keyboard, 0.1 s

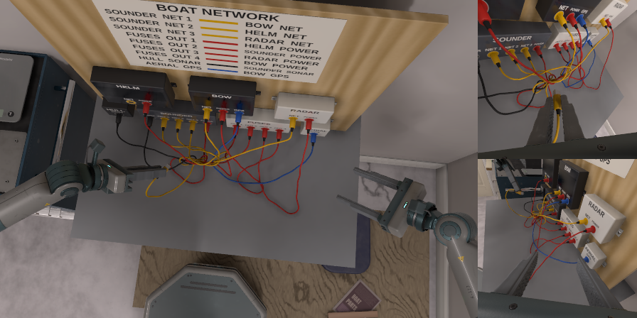R 290 1004 146, -68 58 45, 55 0 83, 74. L -219 1083 197, 70 68 19, 69 -59 -43, 15. Base. Camera 1271, 0 98 21, 100 0 0

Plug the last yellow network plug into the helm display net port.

L> a20 r8 w17 i1 q7 l2 x15
